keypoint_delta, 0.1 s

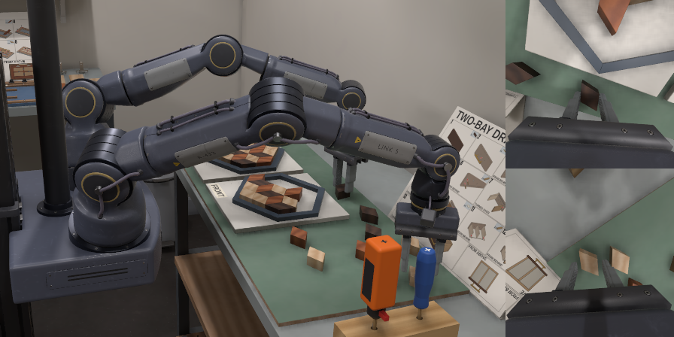R 337 659 1134, 0 100 0, -98 0 17, 46. L 241 668 1539, 0 100 0, -55 0 84, 34. Base. Camera 707, 1 38 92, 100 -3 0

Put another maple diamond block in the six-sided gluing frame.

L500500500502500496497500504 B500500500
